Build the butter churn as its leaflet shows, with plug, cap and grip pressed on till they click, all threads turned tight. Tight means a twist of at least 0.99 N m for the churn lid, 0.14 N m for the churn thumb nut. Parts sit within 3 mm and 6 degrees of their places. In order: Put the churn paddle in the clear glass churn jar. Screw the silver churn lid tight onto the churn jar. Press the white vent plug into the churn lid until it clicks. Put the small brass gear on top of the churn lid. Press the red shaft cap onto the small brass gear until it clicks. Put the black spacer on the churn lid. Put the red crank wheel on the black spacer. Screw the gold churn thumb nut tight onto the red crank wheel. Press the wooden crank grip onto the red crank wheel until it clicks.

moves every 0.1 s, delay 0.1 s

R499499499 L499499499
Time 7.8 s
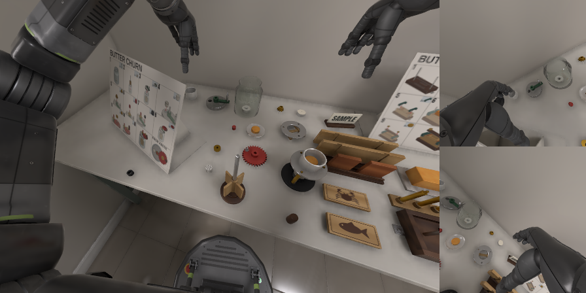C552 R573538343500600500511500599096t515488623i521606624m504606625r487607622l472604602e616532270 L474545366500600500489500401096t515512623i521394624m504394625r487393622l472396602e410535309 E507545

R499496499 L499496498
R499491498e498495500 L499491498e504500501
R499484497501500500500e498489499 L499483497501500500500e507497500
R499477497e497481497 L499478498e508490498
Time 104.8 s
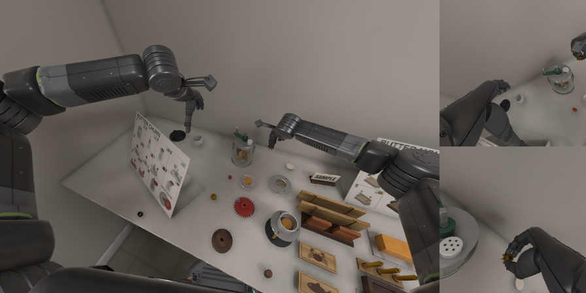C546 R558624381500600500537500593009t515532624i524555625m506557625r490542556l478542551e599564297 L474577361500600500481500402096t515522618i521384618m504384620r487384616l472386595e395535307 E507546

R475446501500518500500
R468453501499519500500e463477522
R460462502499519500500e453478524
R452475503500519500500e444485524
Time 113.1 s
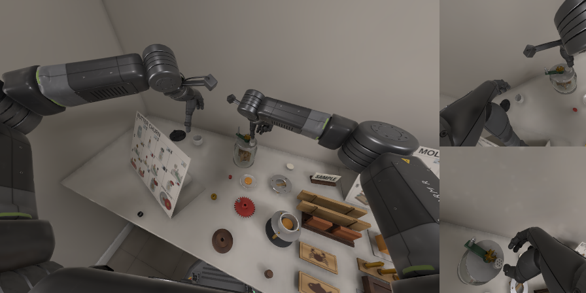C546 R539609374500600501570499572034t515522624i523571625m506571625r490540566l478539559e584559305 L474577361500600500481500402096t515522618i521384618m504384620r487384616l472386595e396534306 E507546

R510510449500485500500
R491507447499486500500
R474508452499486500500e509505493
R464513460499485500500e496506502
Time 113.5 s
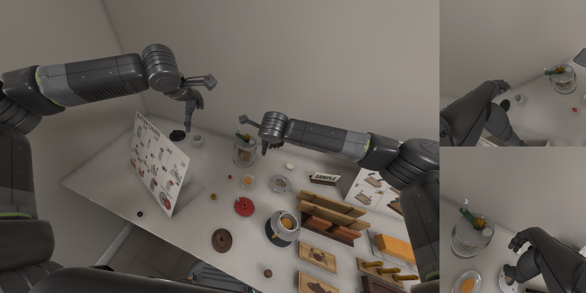C546 R543615353500600500553500585034t515522624i523571625m506571625r490540566l478539559e601563296 L474577361500600501481501402096t515522618i521384618m504384620r487384616l472386595e395534307 E507546

R458523477499485500500e485512509
R457533494499486500500e476518513
R458538507500487500500e471521514
R461540513500488500500e470522512
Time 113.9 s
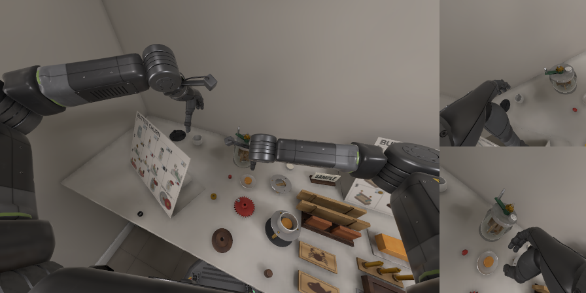C546 R527625346500600500534500594034t515522624i523571625m506571625r490540566l478539559e593569300 L474577361500600501481501402096t515522618i521384618m504384620r487384616l472386595e396534307 E507546

R463539515500488500500e468521511
R465537515500489501500e469519509
R473528512501491501500
R482519508501494501500
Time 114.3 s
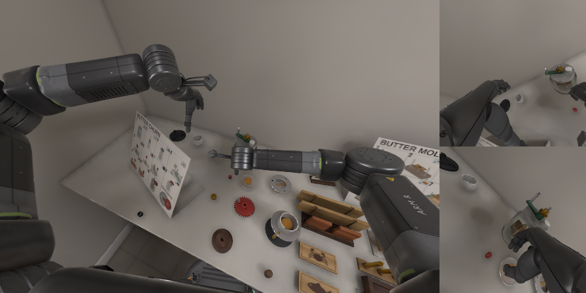C546 R513641351500600499519501598034t515522624i523571625m506571625r490540566l478539559e581576303 L474577361500600501481500402096t515522618i521384618m504384620r487384616l472386595e396534307 E507546

R492508504
R498503501
hold
R501499499500500500500
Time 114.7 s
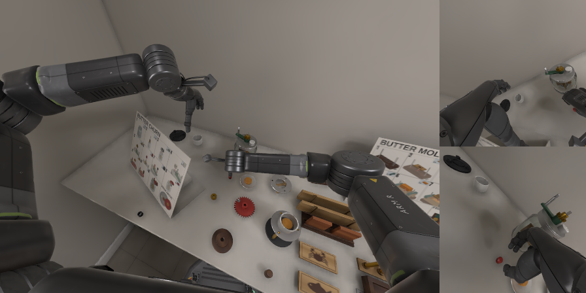C546 R509645353500600500516501599034t515522624i523571625m506571625r490540566l478539559e579578303 L474577361500600501481501402096t515522618i521384618m504384620r487384616l472386595e396534307 E507546

hold
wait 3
R501498500
hold
hold
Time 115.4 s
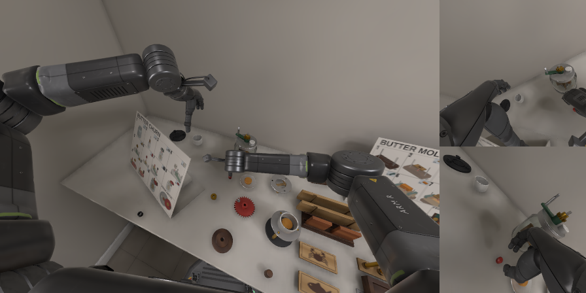C546 R509644353500600499516501599034t515522624i523571625m506571625r490540566l478539559e579578304 L474577361500600501481500402096t515522618i521384618m504384620r487384616l472386595e396534307 E507546

hold
R500510499
R500521499501500500500
R501528499
R501524500e495511497
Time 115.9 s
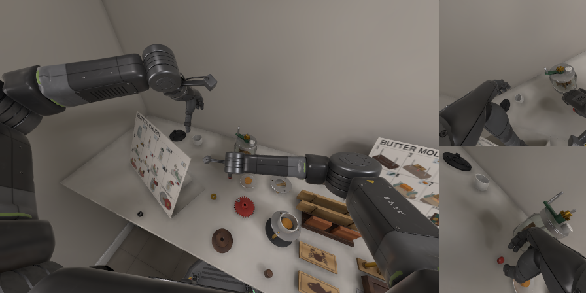C546 R509649353500600500516500599034t515522624i523571625m506571625r490540566l478539559e578580303 L474577361500600501481501402096t515522618i521384618m504384620r487384616l472386595e396534307 E507546

R501520499e495508498
R500516499
R500510499
hold
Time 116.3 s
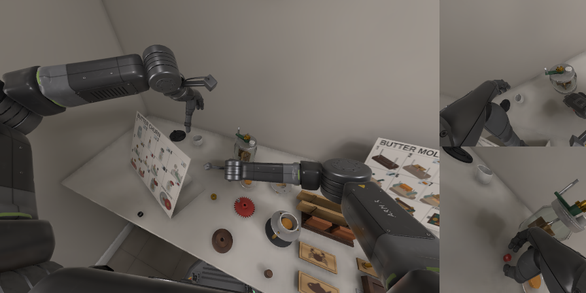C546 R509658353500600500515500599034t515522624i523571625m506571625r490540566l478539559e576585302 L474577361500600501481500402096t515522618i521384618m504384620r487384616l472386595e396535307 E507546

hold
hold
Rt500506500i500496500m500495500
hold
Ri500496500m500495500
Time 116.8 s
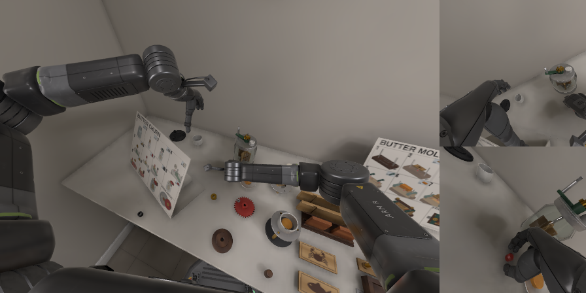C546 R509659353500600500516500599027t515526624i523568625m506568625r490540566l478539559e576585302 L474577361500600501481500402096t515522618i521384618m504384620r487384616l472386595e396535307 E507546

Rt500505500i500496500m500495500
Rt500504500i500496500m500495500
Rt500504500i500496500m500495500
Rt500504500i500496500m500495500
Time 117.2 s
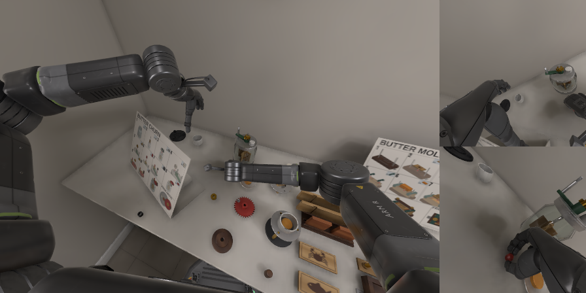C546 R509659353500600500516500599018t515531624i523564625m506563625r490540566l478539559e576585302 L474577361500600501481500402096t515522618i521384618m504384620r487384616l472386595e396535307 E507546

Rt500504500i500496500m500495500
Rt500504500i500496500m500495500
Rt500499500i500495500m500500499
Rt500502499i500499500m500498499
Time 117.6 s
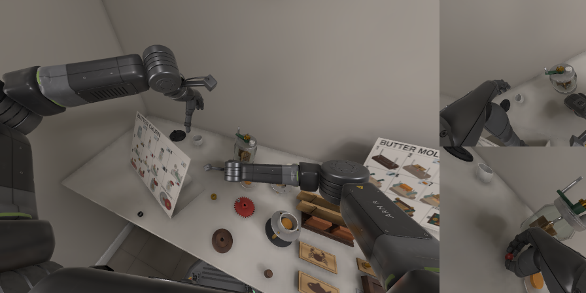C546 R509659353500600500516500599012t515532625i523559626m506559626r490540566l478539559e576585302 L474577361500600501481501402096t515522618i521384618m504384620r487384616l472386595e396535307 E507546

Rt501508498i500498499m500496498r500500499
Rt501514496i499497498m500494498r500500497l501500497
hold
Rt501511497r500500497
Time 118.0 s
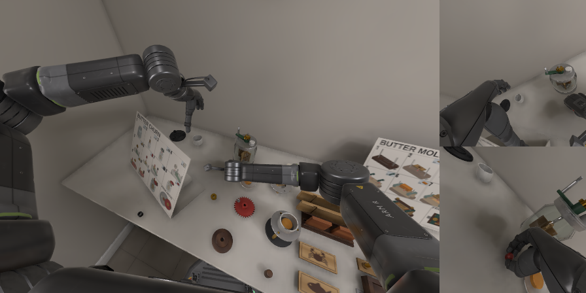C546 R509659353500600500516500599010t515535624i523560625m506558625r490540564l479539557e576585302 L474577361500600501481500402096t515522618i521384618m504384620r487384616l472386595e396535307 E507546

Ri499495499r500500497l501501498
Rt500510497l501501498
Rr500500497l500500498
Rr500500497l500500498
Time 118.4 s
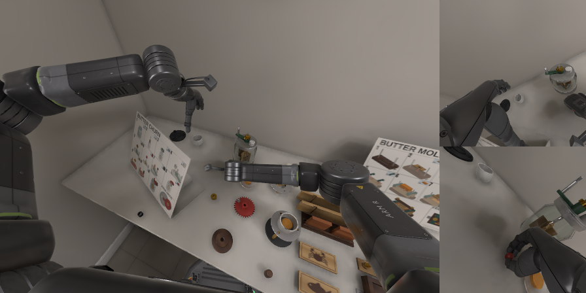C546 R509659353500600500516500599010t515535624i523560626m506558625r490540561l479540555e576585302 L474577361500600501481501402096t515522618i521384618m504384620r487384616l472386595e396535307 E507546

R501497499
R501487499r500501497l500501498
R501475499
R500460499e507479506
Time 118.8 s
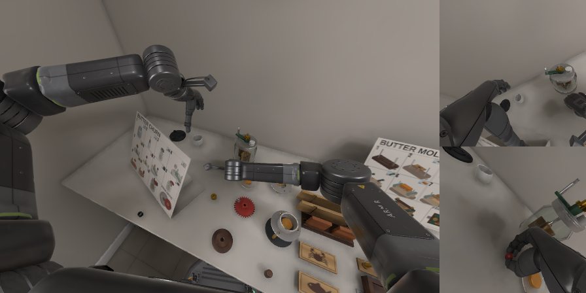C546 R509654353500600500516500599010t515535624i523560626m506558626r490541557l478541552e577583302 L474577361500600500481500402096t515522618i521384618m504384620r487384616l472386595e396535307 E507546

R501451499r500501499l500501499e508474507
R501444499e507471507
R501444500e508471505
R503443503t501512496i499494497m500493497r500501499e508470504
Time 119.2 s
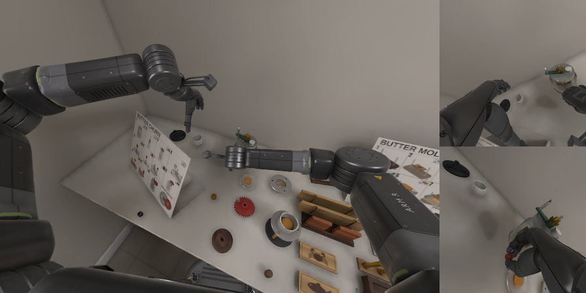C546 R509634354500600501516499599010t515535624i523560626m506558626r490541557l478542551e581572305 L474577361500600501481501402096t515522618i521384618m504384620r487384616l472386595e396534307 E507546

R508447509t501513496i499493497e507471503
R515451518t500509497i500495498m500494498r499501499
R520456526500499500500
R525466533
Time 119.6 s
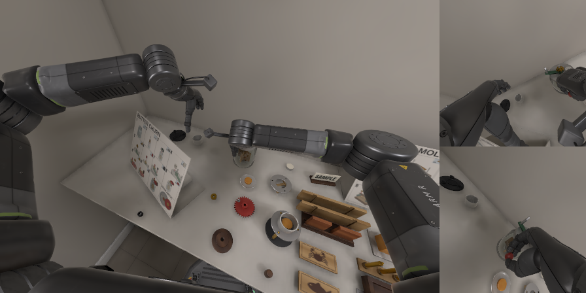C546 R514614360500600500515500599010t515534624i524559625m507558626r490542556l478542551e584562305 L474577361500600501481501402096t515522618i521384618m504384620r487384616l472386595e396534307 E507546

R529472538t501510497r500501500
R530479539e506487498
R529481537
R522486528
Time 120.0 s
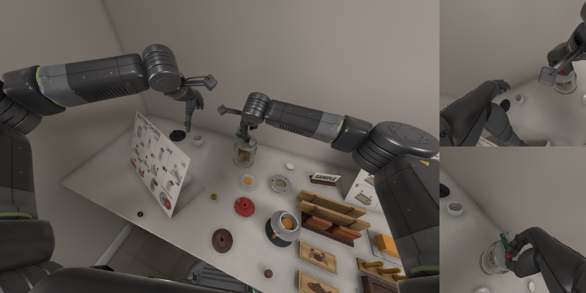C546 R525605376500600500514500599010t515534624i524559625m507558626r490543556l478542551e586556304 L474577361500600500481500402096t515522618i521384618m504384620r487384616l472386595e395534307 E507546

R515490519
R507495508
hold
hold
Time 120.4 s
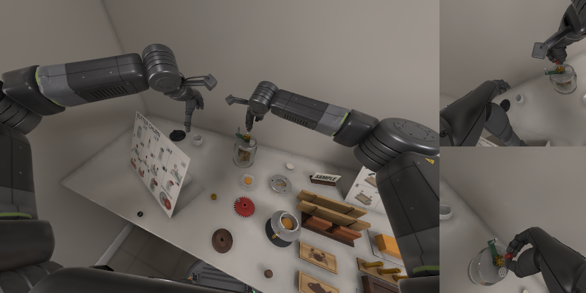C546 R529603381500600500515500599010t515534624i524559625m507558626r490543556l478542551e586555305 L474577361500600501481501402096t515522618i521384618m504384620r487384616l472386595e395534307 E507546

hold
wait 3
R500500498
hold
hold
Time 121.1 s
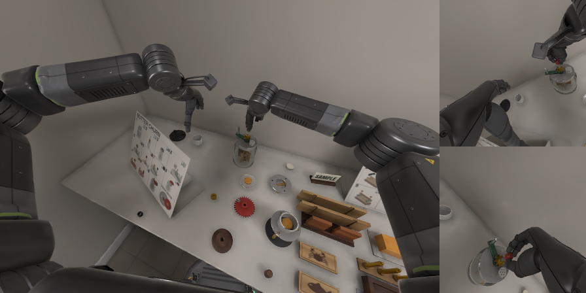C546 R529603381500600500515500599010t515534624i524559625m507558626r490543556l478542551e586555304 L474577361500600501481501402096t515522618i521384618m504384620r487384616l472386595e395534307 E507546

hold
R501500499
R501502499
R501505499
R501506499
R501505499
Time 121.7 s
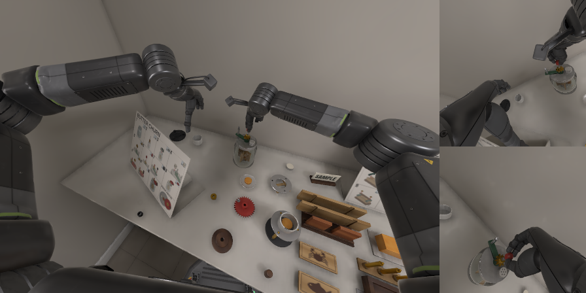C546 R529604381500600500515500599010t515534624i524559625m507558626r490543556l478542551e586556304 L474577361500600501481501402096t515522618i521384618m504384620r487384616l472386595e395534307 E507546

R501505499
R501505499
R501505499
R501505499
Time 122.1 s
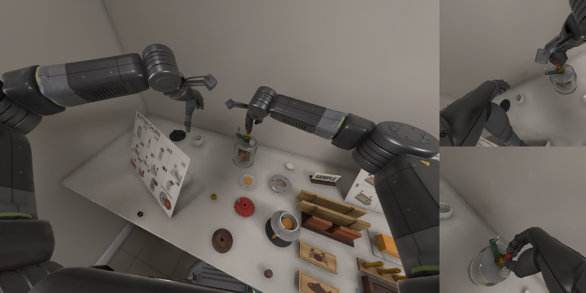C546 R529607381500600500515500599010t515534624i524559625m507558626r490543556l478542551e586558304 L474577361500600501481500402096t515522618i521384618m504384620r487384616l472386595e395534307 E507546

R501505499
R501505499
R500505499t502511497m499494497
R500505498
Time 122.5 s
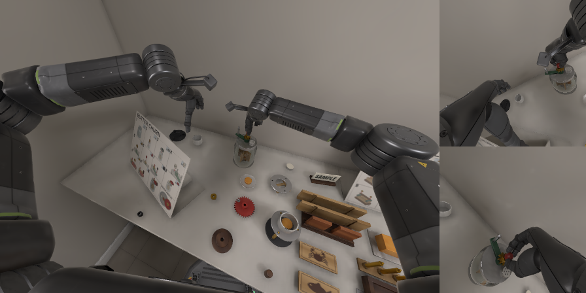C546 R529609381500600500515500599010t516534624i524559625m507558626r490543556l478542551e586559304 L474577361500600501481501402096t515522618i521384618m504384620r487384616l472386595e395534307 E507546

hold
Rt501512497i498495499
Rt501513496i498494498
Rt501514495i498493498m500494497
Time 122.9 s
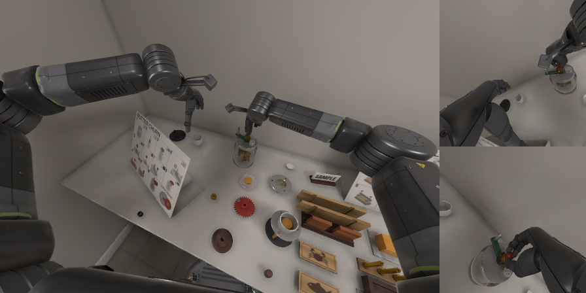C546 R529610381500600501515499599009t516535624i524559625m506557625r490543556l478542551e586559305 L474577361500600501481501402096t515522618i521384618m504384620r487384616l472386595e395534307 E507546

hold
R501501499t500506498i500497499m500497499
R501500499t500500501i500501500m499500500
R501499499t500499500m500501500
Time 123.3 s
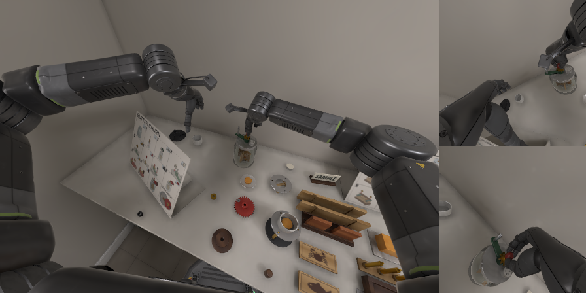C546 R529610381500600501515499599010t516534624i524560625m506558625r490543556l478542551e586559304 L474577361500600501481501402096t515522618i521384618m504384620r487384616l472386595e396534307 E507546

Rt500499500i500502500m500502500
R500493499t500498499i500502500m500503500
R500486499t500497500i500504500m500504500
R501482502500500500500t500496500i500505500m500506500r500500503l500500502
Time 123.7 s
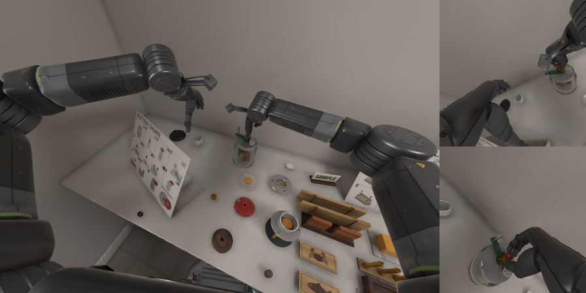C546 R529610381500600500515500599014t516532625i524562625m506560625r490543556l478542551e586559304 L474577361500600500481500402096t515522618i521384618m504384620r487384616l472386595e396534307 E507546

R502487507t499497500i500502500r500500504l500499503
R503492511i500501500r500499504l501497504
R502497512r500498506l501498505e491497504
R502499509r500497504l500500503e492496504
